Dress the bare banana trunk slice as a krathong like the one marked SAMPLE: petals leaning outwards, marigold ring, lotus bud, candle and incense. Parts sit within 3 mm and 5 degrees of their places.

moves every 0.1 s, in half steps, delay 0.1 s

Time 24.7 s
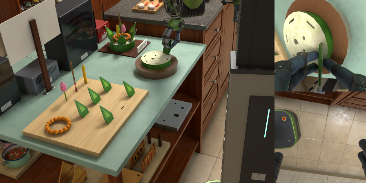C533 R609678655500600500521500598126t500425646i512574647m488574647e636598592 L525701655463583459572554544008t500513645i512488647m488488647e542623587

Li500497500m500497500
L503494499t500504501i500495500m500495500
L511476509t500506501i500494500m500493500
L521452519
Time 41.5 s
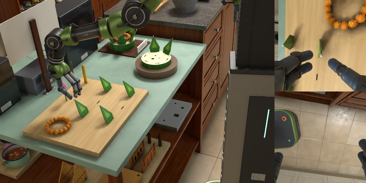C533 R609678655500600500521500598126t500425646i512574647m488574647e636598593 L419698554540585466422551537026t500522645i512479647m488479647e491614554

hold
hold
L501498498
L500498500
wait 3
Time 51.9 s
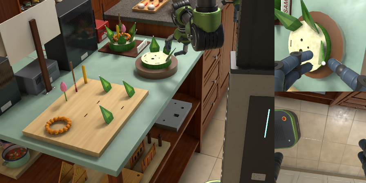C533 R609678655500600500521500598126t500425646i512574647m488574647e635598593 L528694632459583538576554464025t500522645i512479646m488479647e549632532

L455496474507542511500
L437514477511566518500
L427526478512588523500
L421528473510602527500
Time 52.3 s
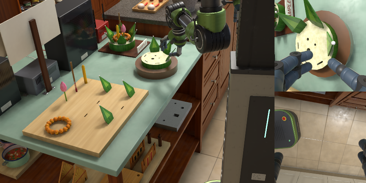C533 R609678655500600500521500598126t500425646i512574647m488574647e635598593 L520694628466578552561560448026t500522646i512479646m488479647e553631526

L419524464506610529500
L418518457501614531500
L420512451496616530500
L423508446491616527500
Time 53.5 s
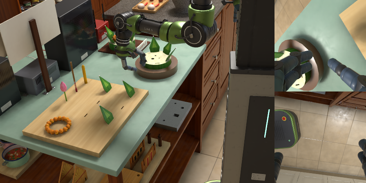C533 R609678655500600500521500598126t500425646i512574647m488574647e636598593 L484697604544588517417547471026t500522646i512479646m488479647e545633547

L440486449457604503500
L443484451459594499500
L448486458464576498500
L456488465476552498500
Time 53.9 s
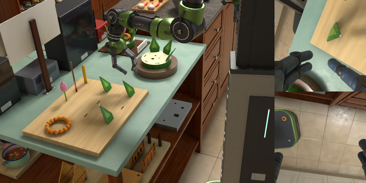C533 R609678655500600500521500598126t500425646i512574647m488574647e636598593 L474696594539587470411544512026t500522646i512479646m488479647e536632554

L466500471485530498500
L481516477493516500500
L493526484496508500500
L501520491
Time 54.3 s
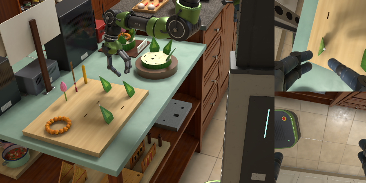C533 R609678655500600500521500598126t500425646i512574647m488574647e636598593 L468696590533583455415547525026t500522646i512479646m488479647e532631557

hold
hold
hold
L507514488t500497500i500502501m500504500
L515530479t500495500i500504501m500505500
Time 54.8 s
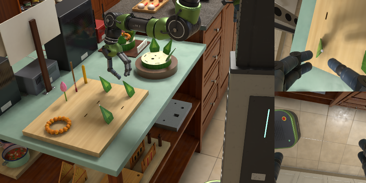C533 R609678655500600500521500598126t500425646i512574647m488574647e636598593 L468698589533583454415547525026t500522646i512479646m488479647e532631557

L524548467i500504500m500505500
L527556462500502500500t500498499i500502499m500502499
L526554464t500494498i500505498m500505498
L520548470t500499500i500502500m500501500
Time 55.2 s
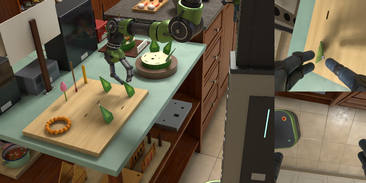C533 R609678655500600500521500598126t500425646i512574647m488574647e636598593 L471705585533583454416547525017t500517645i512482647m488484647e535632555

L514530480
Lt500502501
hold
Lt500497500i500504500m500504500
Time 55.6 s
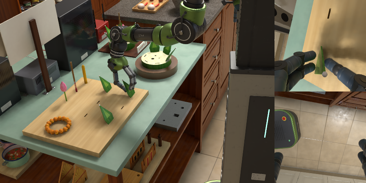C533 R609678655500600500521500598126t500425646i512574647m488574647e636598593 L474711581532583454416547526014t500516645i512484646m488485647e537632553

Lt500496500i500505500m500505500
Lt500496500i500505500m500505500
Lt500496500i500505500m500502500
Lt500495500i500505500m500500499
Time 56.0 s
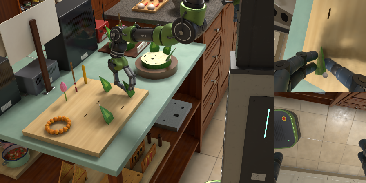C533 R609678655500600500521500598126t500425646i512574647m488574647e636598593 L474711581532583454416547526008t500513645i512488647m488487647e537632553

Lt500501500i500505500
Lt500499500i500501500m500502500
Lt500495498i500504498m500507498
Lt500489495i500506497m500509497
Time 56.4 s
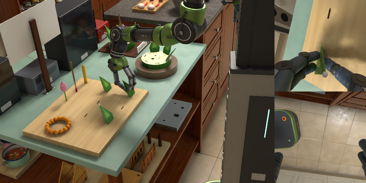C533 R609678655500600500521500598126t500425646i512574647m488574647e636598593 L474711581532583454416547526006t500513646i512491647m488487647e537632553

Lt500486493i500509495m500511495
Lt500487494i500509496m500511496
L501492498
L501484498
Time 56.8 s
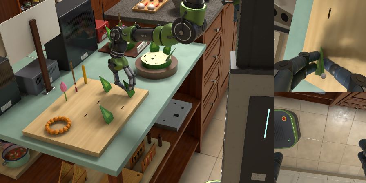C533 R609678655500600500521500598126t500425646i512574647m488574647e636598593 L474711581532583454416547526003t500510645i512492646m488488647e537632553

L501472498
L501466498
L501464498502498501500
L501468498502496501500
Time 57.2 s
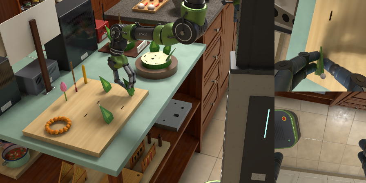C533 R609678655500600500521500598126t500425646i512574647m488574647e636598593 L474708581532583454416547526003t500510645i512492646m488488647e538632552

L501478498
hold
hold
hold
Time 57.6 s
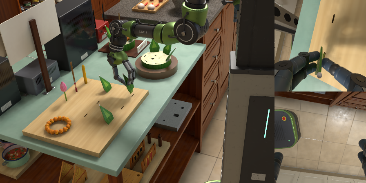C533 R609678655500600500521500598126t500425646i512574647m488574647e636598593 L474704581533583455415547525003t500510645i512491646m488488647e539632551

L503488506
L507480520
L512472551
L519470583
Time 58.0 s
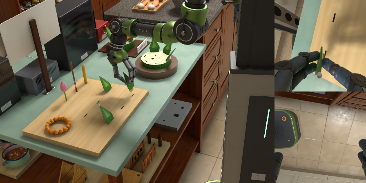C533 R609678655500600500521500598126t500425646i512574647m488574647e636598593 L474702583533583455415547525003t500510645i512491646m488488647e539632552

L527470617499500497500
L532472639499502495500
L536472653
L537472656501502494500
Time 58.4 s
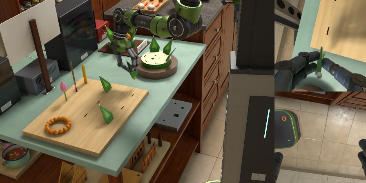C533 R609678655500600500521500598126t500425646i512574647m488574647e636598593 L478698603533582454416548525003t500510645i512491646m488488647e534631559

L538472658501500494500
L537474656501502494500
L536474653501502494500
L534478645500502496500
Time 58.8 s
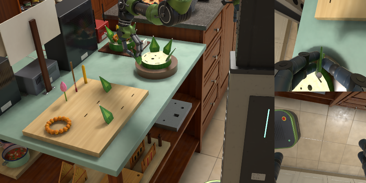C533 R609678656500600500521500598126t500425646i512574647m488574647e636598592 L484694630535581453418551526003t500510645i512491646m488488647e526625577

L532486625
L525498600501500498500
L518510564
L509518536t500489495i500510495m500511495
